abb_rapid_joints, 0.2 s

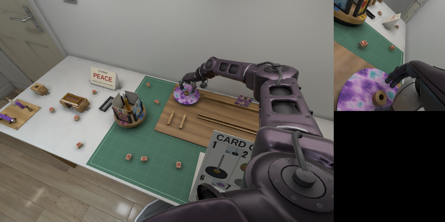R joints 70 56 -97 57 126 -36 -54, 562 -367 864, 0 0 -100, 84 54 0, 44, tips 12 11 104, 20 68 106, 5 68 106, -8 34 55, -18 33 50. Torso joints 716. Base. Head -26 54. Camera 117 -35 1428, 53 -26 -81, -44 -90 0
MoveAbsJ [69.5,56.4,-96.6,57.5,126.0,-35.8,-53.9], vmax, fine, tool0;
g_MoveTo 44.0;
Set_thumb [12.5,11.0,104.3];
Set_index [19.8,67.6,105.6];
Set_middle [5.5,67.6,105.6];
Set_ring [-8.3,33.8,55.0];
Set_little [-18.1,32.8,50.2];
Set_torso [716.1];
Set_base [0.0,0.0,0.0];
Set_head [-25.8,53.9];

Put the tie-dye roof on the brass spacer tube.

MoveAbsJ [66.8,54.6,-94.7,54.0,127.5,-35.9,-56.9], vmax, fine, tool0;
g_MoveTo 34.0;
Set_thumb [12.5,16.0,105.1];
Set_index [19.8,63.5,105.6];
Set_middle [5.5,61.6,105.6];
Set_ring [-8.2,33.1,54.4];
Set_little [-17.4,32.9,49.6];
Set_base [0.0,0.1,0.0];
Set_head [-25.7,53.8];
